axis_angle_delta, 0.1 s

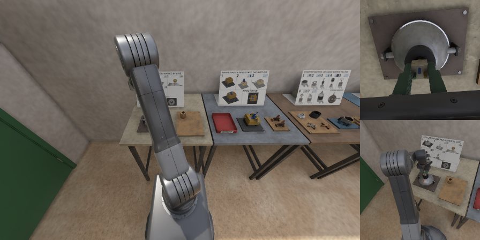R 566 188 981, 1 0 -100, 0 -100 0, 25. Camera -89 0 1538, 71 -1 -70, -1 -100 0

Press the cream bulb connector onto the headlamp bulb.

position: -0.1 -0.1 -1.0; rotation: -0.34 0.93 -0.14 0.3; gripper: 0.0
